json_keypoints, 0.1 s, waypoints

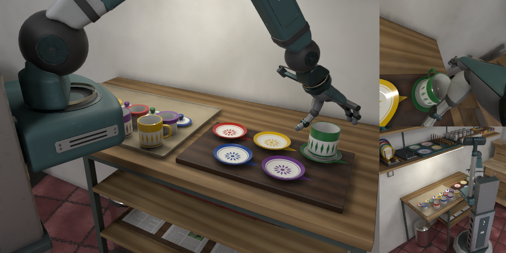R 648 -218 103, 0 0 -100, 93 -37 0, 96, tips 15 -36 107, 21 130 107, 4 130 108. Base. Camera -105 -607 484, 55 71 -44, 79 -61 0
{"arm": {"points": [648.1, -217.9, 223.2, 594.4, -196.5, 103.1, 702.2, -239.4, 103.2], "thumb": [14.9, -36.1, 106.8], "index": [21.0, 129.9, 107.2], "middle": [3.7, 130.3, 108.3]}, "base": [0.0, 0.0, 0.000]}

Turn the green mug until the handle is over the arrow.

{"arm": {"points": [646.6, -217.4, 247.3, 592.4, -195.8, 127.5, 700.3, -238.5, 127.1], "thumb": [14.7, -36.3, 106.7], "index": [20.9, 129.3, 108.0], "middle": [3.8, 130.4, 108.2]}, "base": [0.8, 0.0, 0.001]}
